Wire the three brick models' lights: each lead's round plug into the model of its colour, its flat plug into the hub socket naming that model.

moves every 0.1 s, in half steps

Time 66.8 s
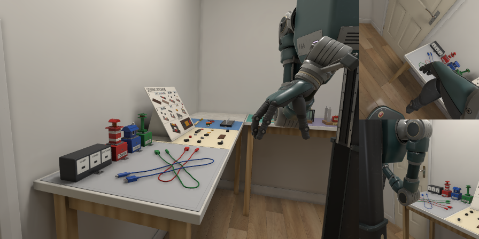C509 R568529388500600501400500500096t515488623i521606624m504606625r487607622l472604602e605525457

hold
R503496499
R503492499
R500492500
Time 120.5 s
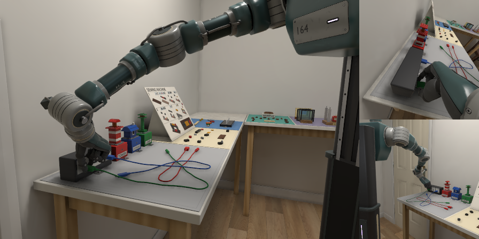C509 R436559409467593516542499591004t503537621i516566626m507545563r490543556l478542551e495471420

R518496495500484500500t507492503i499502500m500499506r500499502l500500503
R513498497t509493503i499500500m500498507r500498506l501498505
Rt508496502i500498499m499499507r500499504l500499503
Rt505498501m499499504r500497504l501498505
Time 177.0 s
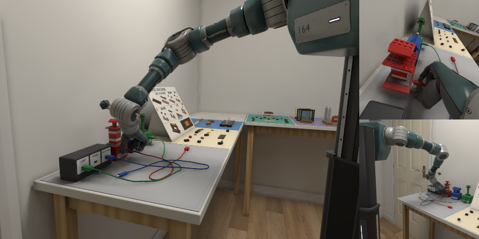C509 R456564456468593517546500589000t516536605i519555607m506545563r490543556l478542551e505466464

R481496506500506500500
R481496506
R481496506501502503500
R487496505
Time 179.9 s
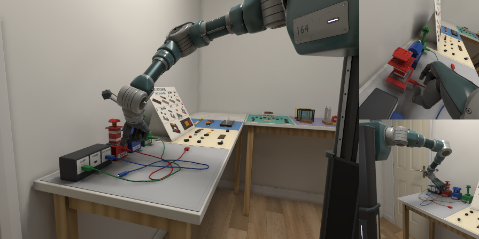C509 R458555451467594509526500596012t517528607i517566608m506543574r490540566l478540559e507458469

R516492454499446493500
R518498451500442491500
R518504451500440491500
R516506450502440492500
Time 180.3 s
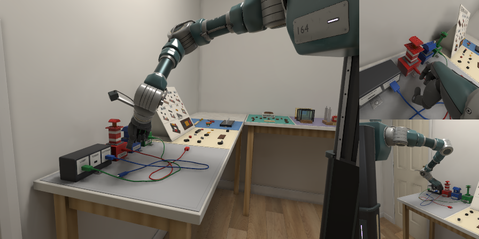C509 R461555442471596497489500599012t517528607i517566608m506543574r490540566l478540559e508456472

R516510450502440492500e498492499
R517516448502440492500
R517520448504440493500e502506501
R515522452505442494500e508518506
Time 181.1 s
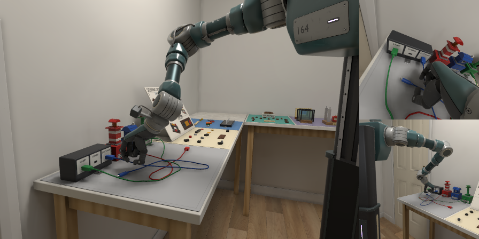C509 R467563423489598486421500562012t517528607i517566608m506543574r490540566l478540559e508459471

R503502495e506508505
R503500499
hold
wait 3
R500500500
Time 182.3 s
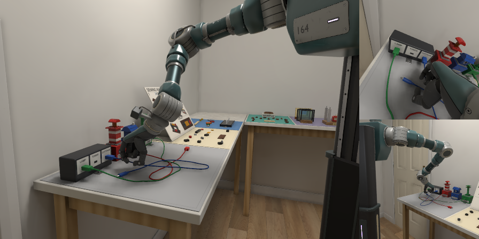C509 R466563422489598486420500560012t517528607i517566608m506543574r490540566l478540559e509460472

R490518484
R486524479
R487524482
R489522486499498502500
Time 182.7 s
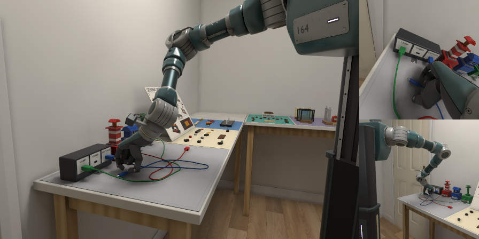C509 R463568418490598486419500559012t517528607i517566608m506543574r490540566l478540559e506463467

R497516492
R500510496
hold
hold
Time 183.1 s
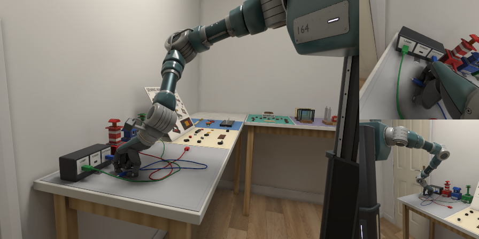C509 R462571417489598485419500558012t517528606i517566608m506543574r490540566l478540559e506465465

Rt500503500i500497500
Rt500505500i500495500
hold
Ri500495500
Ri500495500
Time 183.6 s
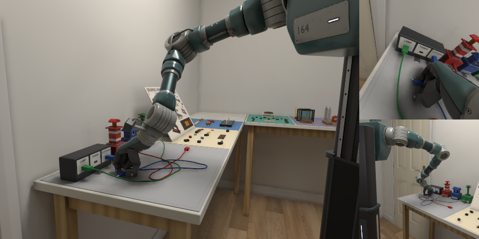C509 R462571417489598485419500558006t517531606i518562608m507543574r490540566l478540559e506465465

Rt500502500i500495500
Rt500502500i501495500
Rt500503500i501495500
Rt500500499i500498499
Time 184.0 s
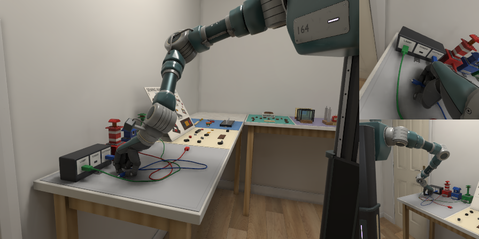C509 R462571417489598485419500558002t517533607i519557609m507543574r490540566l478540559e506465465

Rt501505498i501494497m500500498r500500498l501500499
Rt501509496i501491495m500500497r500500497l501500497
Rt501510496i502490495m500500497
Rm500500497r500500497
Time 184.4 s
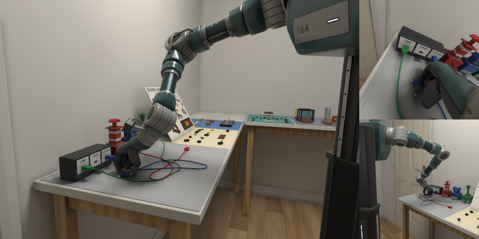C509 R462571417489598485419500558000t517534606i519555608m507543571r490540564l479540557e506465465

Rm500500497r500500497l501501498
Rt501509496m500500497l501501498
Rm500500497r500500497l500501498
hold
Rt501510496i502490495m500500497r500501497l500500498
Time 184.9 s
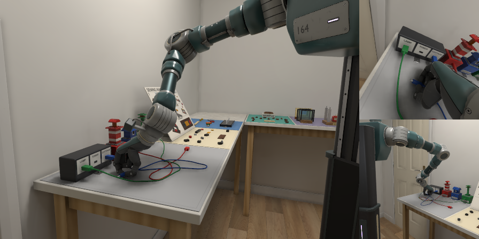C509 R462571417489598485419500558000t517535606i519556608m507543567r490540560l479541554e506465465

R503496499
R503488499m500500497r500501497l500501498
R504470502502504501500t501508496i499491495m500501498l500501498
R508450506500512500500t501506498i498494497r500501498
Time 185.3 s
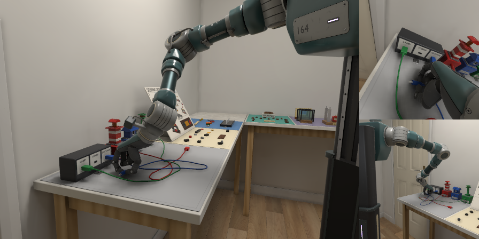C509 R462569418489598486419500559000t517535606i522555608m507543564r490541557l478541552e506464466

R520434519500526500500t502505498i499495497m500501499
R531424536500538500500m500501500r499501500e516464535
R547428550500548500500t501506497i501494496e523466540
R558440562500552500500t501507497i501493496
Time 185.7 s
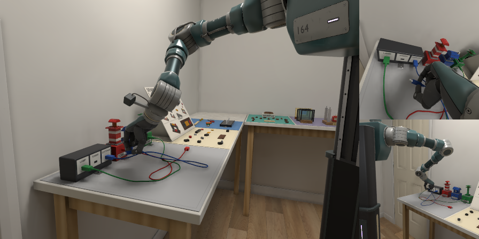C509 R468553425486598489437500578001t517534607i519556609m507545563r490542556l478542551e510457474

R567458571500554500500t501508496i501492495r500501499
R570472579501556498500t501509496i502491495
R566488587501556498500t501510495
R558500589500554500500i502490494
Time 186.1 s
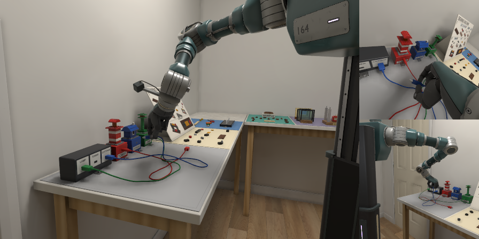C509 R480546440483598494469500595001t517535606i519556608m507545563r490543556l478542551e519454484

R543512593500554500500
R526522596501556498500
R499534596501554498500m500500499
R474538588500552500500e500500500
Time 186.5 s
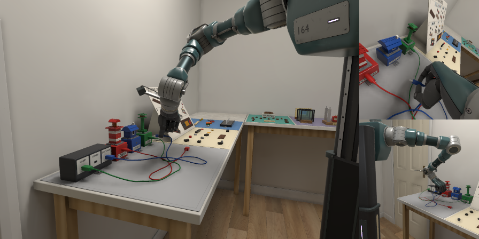C509 R487551464482598502514500599000t517535606i519555608m507545563r490543556l478542551e526454491

R456540574500544500500
R445536557502534501500
R448532541502522501500
R456526525500510500500
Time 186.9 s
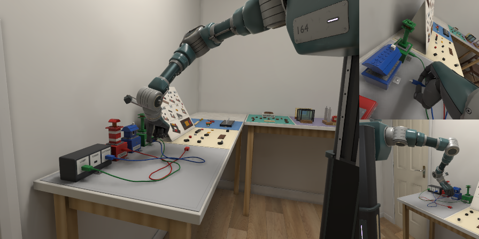C509 R476560478484598507540500592000t517535606i519555608m507545562r490543556l478542551e521457486

R471518513500504500500
R484510505
R495504502
hold
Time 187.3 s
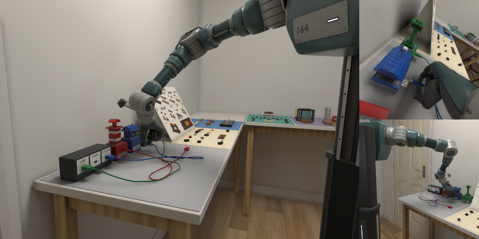C509 R471563480484598507542500591000t517535606i519555608m507545562r490543556l478542551e519459483

R503498499
hold
R500498500
R495498502
R489498504
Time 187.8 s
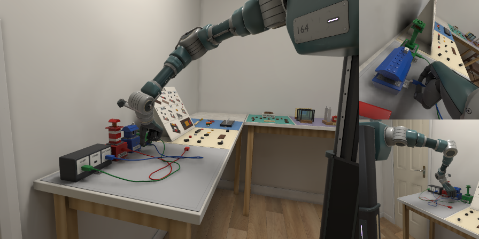C509 R470563480484598507541500591000t517535606i519555608m507545562r490543556l478542551e519459483

R490498502500502500500
R492498503
R495498502
R495498502
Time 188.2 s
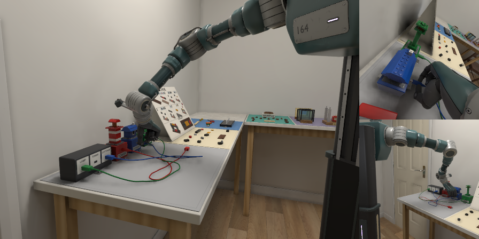C509 R468563481484598507542500591000t517535606i519555608m507545562r490543556l478542551e518460482

R495498502
R495498502
R496498500
R496498500
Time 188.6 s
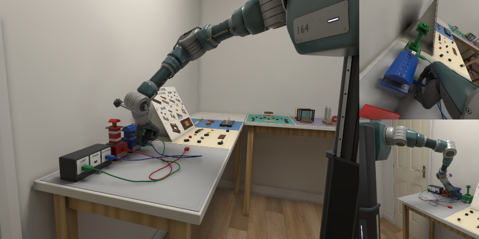C509 R467563481484598508542500591000t516535606i519556608m507545562r490543556l478542551e517460481

hold
hold
hold
R494498499499506502500t503516492i503484490m500500501r500500501
R490498502499510502500t504523485i505478483
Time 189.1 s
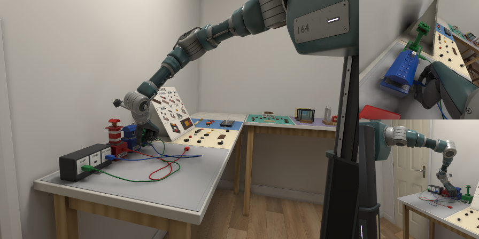C509 R466563482484598508543500590000t516535606i519556608m507545562r490543556l478542551e517460481

R488496501500510500500t505524484i505477482
R486496502500510500500r500500499
R485496504502510501500
R485496504502508501500
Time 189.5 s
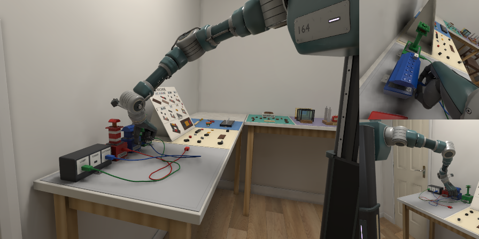C509 R465563482485598508550500587000t515536606i519555608m507545563r490543556l478542551e515461479

R485496504
R482496505
R485496504499500502500
hold
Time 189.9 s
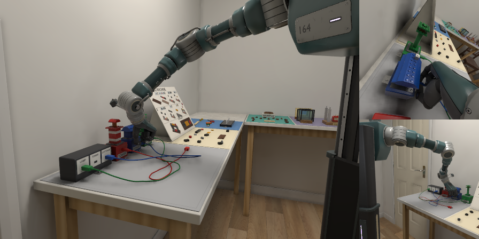C509 R464563482485598509552500586000t513537605i519556608m507545563r490543556l478542551e514462478

hold
R495496502499492502500t504512493i502487492
R503496499499486502500t500499500i500499500
R504498500500488500500i500501500
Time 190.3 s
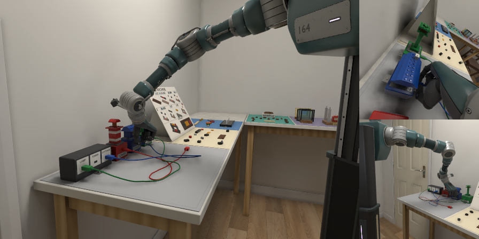C509 R464563482484598508547500588000t513536606i520556609m507545563r490543556l478542551e516461480

Rt500499500i499502500
Rt500498499i500502499
R504496497t500497500i499502500
R505490498t502491501i499509499m500499504r500500503l500499503
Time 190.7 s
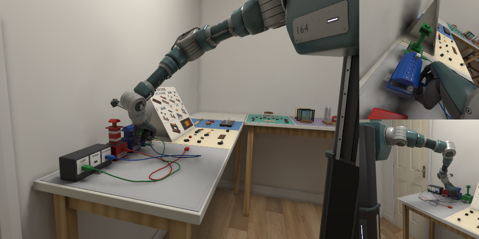C509 R464563482484598508545500589004t512534605i519559609m507545563r490543556l478542551e516461480

R508482497t503492502i498509499m500498507r500499504
R514472494503500504500t504496500i499506499m500498508r500498507l501498506
R522464491505500509500t503500500m500500506
R533466487506500514500i500499500m500501504r500500503l500500503
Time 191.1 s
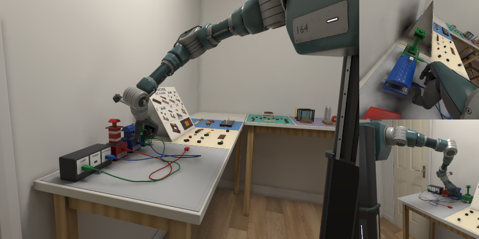C509 R466558481481598509545500589013t516527606i517567608m507543571r490541562l479539556e519458484

R540470486509500518500r500500502l500500502
R536480486510502516500r500500502l500500502
R525488490507502512500m499500501
R514496494504500506500
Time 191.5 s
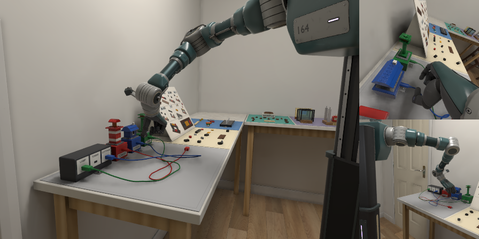C509 R473553479470594515546500589013t517528606i517566608m506544573r490541565l478539559e523456488

Rm500500501r500499501
hold
hold
R511498496500510500500
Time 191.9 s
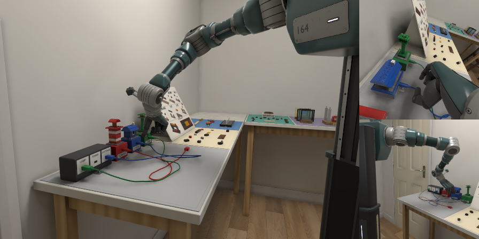C509 R473553479470594516546500589013t517528606i517566608m507544574r490540566l478539559e523456488

R521496497500522500500
R536496495502538501500e492500494
R549498495501552503500
R555500494501560503500
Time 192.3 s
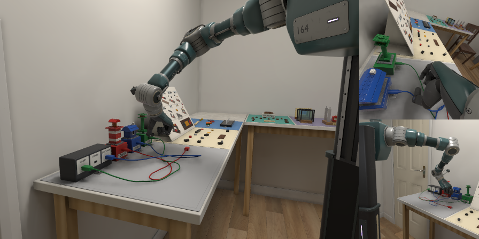C509 R482553479475594525571501570013t517528606i517566608m507544574r490540566l478539559e522456487

R560506496502566501500
R561512494500566500500
R559514494500566500500
R560518496502566501500
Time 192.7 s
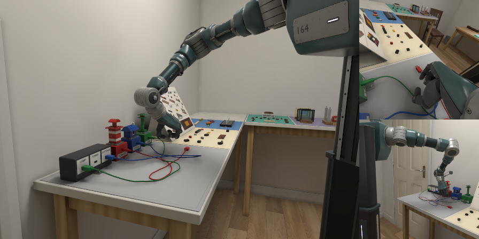C509 R495555478489593535596501527013t517528606i517566608m507544574r490540566l478539559e524458488

R560524496503566499500
R558528495500562500500
R552530494500558500500
R539524497500544500500
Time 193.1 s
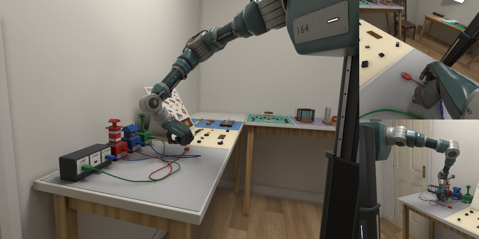C509 R507562478506593537599500483013t517528606i517566608m507544574r490540566l478539559e527461489

R527516500500528500500
R514506498500514500500
hold
hold
hold
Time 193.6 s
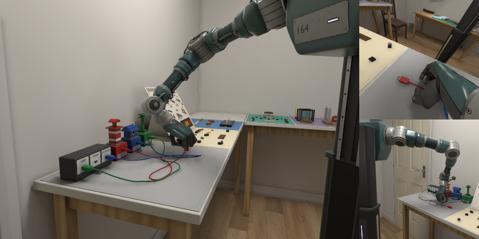C509 R509563478510593536596500474013t517528606i517566608m507544574r490540566l478539559e528461490

R504504504
R508508511
R512516517502500501500e496500498
R513524522
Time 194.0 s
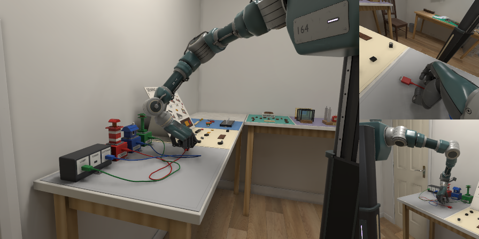C509 R510565480509593537596501474013t517528606i517566608m507544574r490540566l478539559e528461490

R510526521
R510524516501500498500
R507516508
R504510502
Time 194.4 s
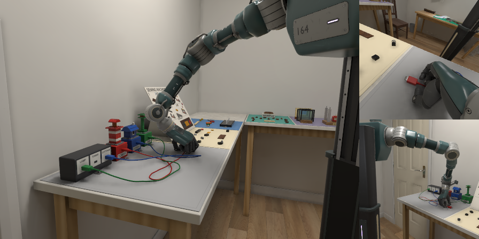C509 R512570484510592537596500474013t517528606i517566608m507544574r490540566l478539559e527464489

hold
hold
Rt500504501i500495501
hold
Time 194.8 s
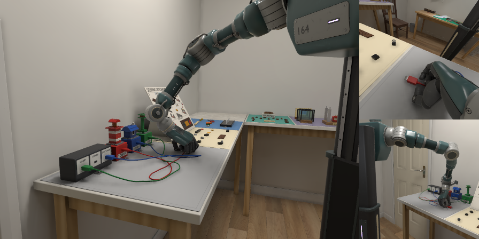C509 R512571484510592537597500474012t517528606i517566608m507544574r490540566l478539559e527464489

hold
R504504502t500503500i501495500
Ri501495500
Rt500503500i501495500
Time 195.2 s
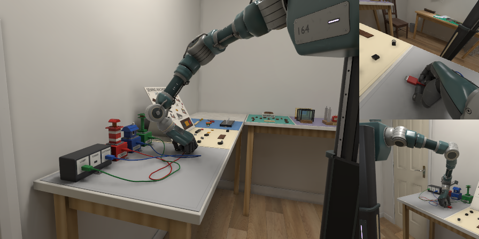C509 R512571484510592537597500474006t518531606i518561608m507544574r490540566l478539559e527464489

Rt500503500i500495500
Rt500503500i500495500
Rt499503500i500495500
Rt500500499i500499500
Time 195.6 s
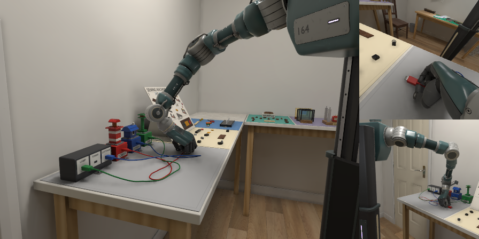C509 R512571484510592537596500474000t518535606i519555608m507544574r490540566l478539559e527464489

Rt500504498i501496498m500500498r500500498l501500499
Rt500506497i501494496m500500497r500500497l501500497
Rt500507498m500500497
Ri501494498m500500497r500500497
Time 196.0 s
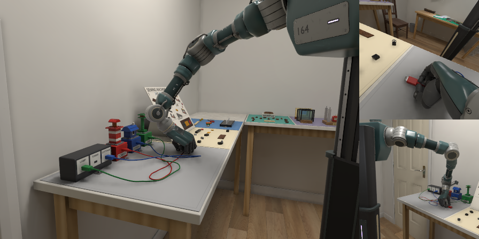C509 R512571485510592537596500474000t518536605i519553606m507544572r490540563l479540557e527464489

Rt500506498m500500497r500500497l500500498
Ri501494497m500500497l500500498
Rt500507497i501494497m500500497r500500497l500501498
R504498497
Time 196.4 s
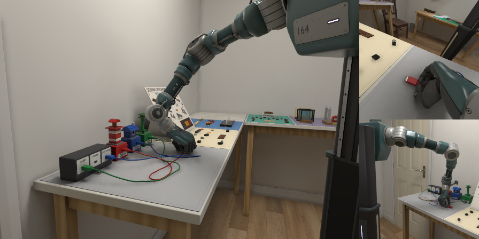C509 R512571484510592537596500474000t518536605i519552607m507544568r490540560l479540554e527464489

R504494497m500500497r500501497l500501498
R500478496502496501500m500500497l500501498
R498456490502492501500t501504499i501496499m500500497l500501498
R493438474499480502500t500503499i500497499m500501498r500501499
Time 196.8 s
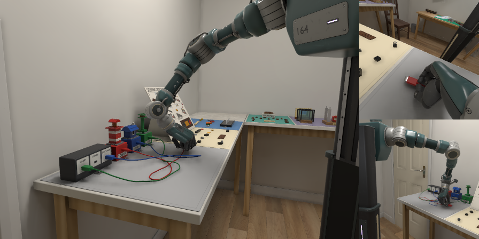C509 R511568484509592538597501476000t517537606i519552607m507544565r490541558l478541552e528461490

R486428455499466502500r499502500
R477428433500454500500t501505498i501496498
R473438415500448500500r500501500
R467454404500448500500t501506497i501494497r500501499
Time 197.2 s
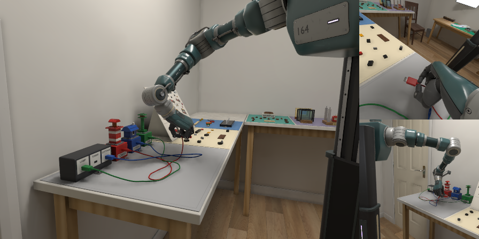C509 R506552470496593538600501508000t518536606i519553608m507545564r490542557l478542552e527457490

R467466396500450500500t501507497
R463478395500450500500t501506497m500500499l500500499
R458488395499452502500t501504498i501496498e434512431
R453498396499454502500t500504498m500500501l501500500
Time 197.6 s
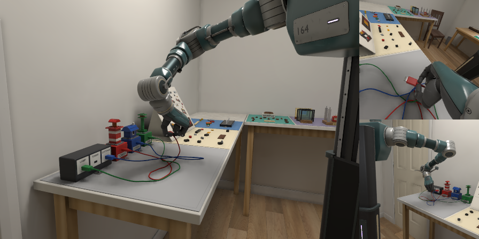C509 R497547448482593533590502544000t518536606i519552608m507545563r490543557l478542551e514460478

R447506400500454500500r500500501l501500501
R439514407500452500500
R432520417497452501500
R424526429497454501500t501505498
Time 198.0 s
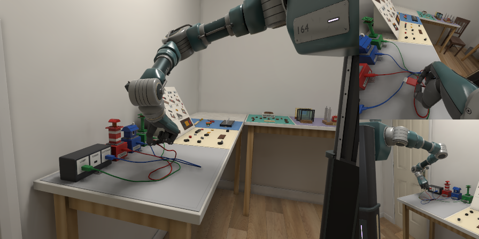C509 R484550427472593524569502572000t517536607i519552608m507545564r490543557l479542552e502464460

R415532442499454502500t501506497i501495497
R410534457499456502500t501507497i501494497m500500499r500500499
R410536475497460501500i501494496l500500499
R419536491497470501500t501508496i501493496
